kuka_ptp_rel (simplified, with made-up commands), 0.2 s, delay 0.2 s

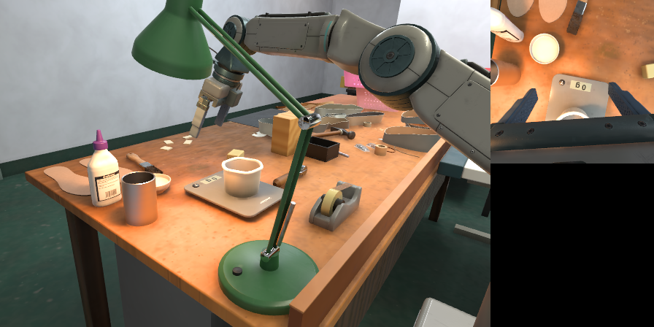R joints -67 59 26 34 -13 70 -25, 221 748 169, -10 37 -93, 96 26 0, 110. Torso joints 372. Camera -332 200 373, 74 57 -36, 62 -78 4

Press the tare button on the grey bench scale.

END
